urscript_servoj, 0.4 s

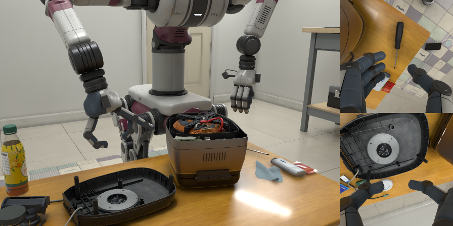R joints 127 67 51 79 -63 -41 -92, 663 -487 179, 22 23 -95, 0 97 24, 40, tips 0 -30 129, 23 102 129, 0 28 130, -23 101 131. L joints 149 -6 26 117 87 21 -136, 511 79 182, 0 0 -100, -43 91 0, 41, tips 0 31 145, 23 -29 146, 0 -29 147, -23 -29 146. Torso joints 26. Camera 1438 -738 477, -85 45 -26, 47 88 1
servoj([2.2145, 1.1718, 0.8987, 1.3719, -1.1037, -0.7094, -1.6091]) # right
rq_move(173) # right
set_thumb([0.000, -0.030, 0.129]) # right
set_index([0.023, 0.102, 0.129]) # right
set_middle([0.000, 0.028, 0.130]) # right
set_ring([-0.023, 0.101, 0.131]) # right
servoj([2.6068, -0.0983, 0.4474, 2.0392, 1.5182, 0.3707, -2.3672]) # left
rq_move(171) # left
set_thumb([0.000, 0.031, 0.145]) # left
set_index([0.023, -0.029, 0.146]) # left
set_middle([0.000, -0.029, 0.147]) # left
set_ring([-0.023, -0.029, 0.146]) # left
set_torso([0.026])

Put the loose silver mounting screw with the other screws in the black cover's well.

servoj([2.2458, 1.1830, 0.8945, 1.3880, -1.1144, -0.7352, -1.5949]) # right
set_thumb([0.000, -0.030, 0.130]) # right
set_middle([0.000, 0.028, 0.131]) # right
set_ring([-0.023, 0.103, 0.129]) # right
servoj([2.6096, -0.0965, 0.4507, 2.0391, 1.5326, 0.3738, -2.3800]) # left
rq_move(170) # left
set_middle([0.000, -0.028, 0.147]) # left
